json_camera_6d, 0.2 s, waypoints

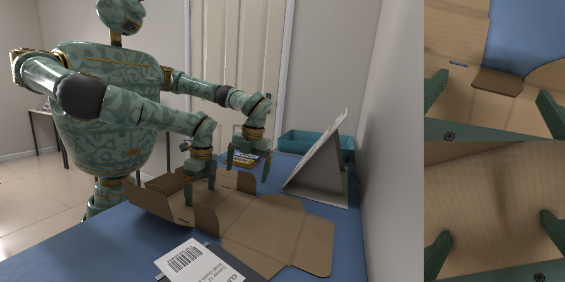R -33 163 641, -2 97 24, 53 -19 82, 109. L 109 101 663, -10 95 30, 83 24 -49, 110. Base. Camera 328, 2 -97 -24
{"right": {"position": [-0.033, 0.163, 0.641], "rotation": [-0.845, -0.144, 0.515, 0.535, -0.193, 0.823], "gripper": 0.109}, "left": {"position": [0.109, 0.101, 0.663], "rotation": [0.541, -0.200, 0.817, 0.835, 0.245, -0.493], "gripper": 0.110}, "base": [0.000, 0.000, 0.000]}

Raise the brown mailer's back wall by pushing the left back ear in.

{"right": {"position": [-0.034, 0.174, 0.644], "rotation": [-0.845, -0.149, 0.513, 0.534, -0.187, 0.825], "gripper": 0.110}, "left": {"position": [0.109, 0.120, 0.667], "rotation": [0.538, -0.200, 0.819, 0.836, 0.245, -0.490], "gripper": 0.110}, "base": [0.000, 0.000, -0.001]}
